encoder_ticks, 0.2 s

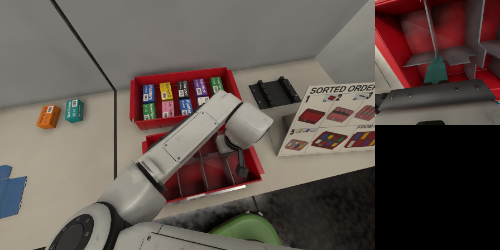R joints -69 69 117 131 -57 -85 -57, 570 -11 896, 0 0 -100, 21 98 0, 2. Torso joints 514. Base. Head -24 65. Camera 498 170 1413, 39 -17 -90, -41 -91 0
1264,2833,3377,3543,1402,1076,1404,2,514,0,0,2048,1774,2784

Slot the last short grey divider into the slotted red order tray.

1263,2832,3379,3542,1403,1078,1405,17,514,0,0,2048,1774,2784
